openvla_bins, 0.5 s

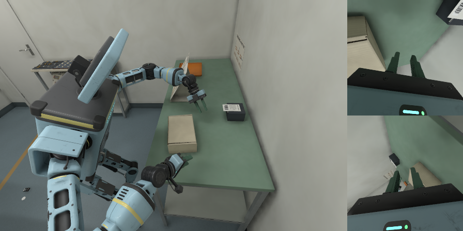R 65 207 749, 66 -7 75, -42 79 44, 30. L 189 -35 1048, 44 89 11, 84 -36 -41, 30. Base. Camera 802, -8 -76 -64

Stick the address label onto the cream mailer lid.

128 128 128 128 128 128 70 107 96 168 127 115 116 70 131 121 111
